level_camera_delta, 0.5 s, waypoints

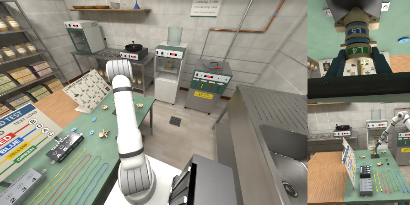R -322 634 709, -54 81 22, -38 0 -92, 48. Base. Head -68 43. Camera 777, 0 68 74, 100 0 0

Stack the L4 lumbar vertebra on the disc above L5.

R500504500500500500491 B500500500
